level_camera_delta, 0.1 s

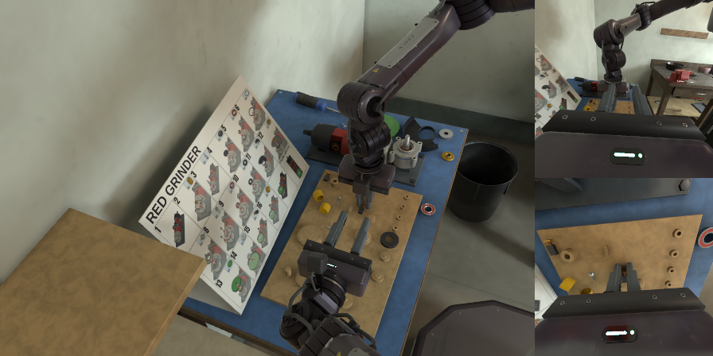R 122 876 670, 0 100 0, 90 0 -43, 9. L 71 685 480, 43 0 90, 90 0 -43, 30. Base. Camera 898, -9 75 66, 99 12 0

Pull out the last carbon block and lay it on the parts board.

R500500500500500500539 L500500500500500500500 B500500500
